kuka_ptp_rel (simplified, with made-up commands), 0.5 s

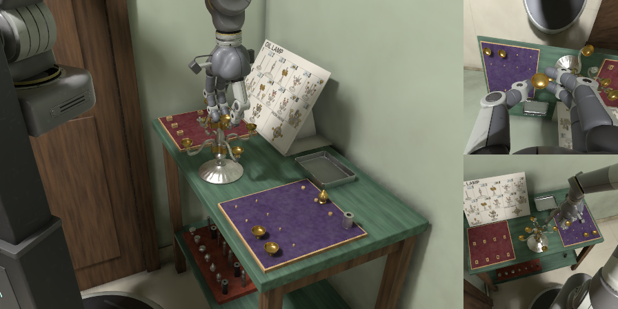R joints 89 28 42 124 -43 45 -93, 325 -347 267, 0 -1 -100, 57 82 -1, 21, tips 0 -25 176, 30 15 178, 0 19 178, -30 109 169. Torso joints 916. Base. Camera -516 -772 712, 77 38 -51, 44 -90 -1

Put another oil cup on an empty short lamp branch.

PTP_REL {A1 -7.21, A2 -1.98, A3 3.31, A4 3.89, A5 -0.15, A6 -1.39, A7 2.79}
GRIP(6.1)
SET_ring({ring_x 0.0, ring_y 2.6, ring_z -1.2})
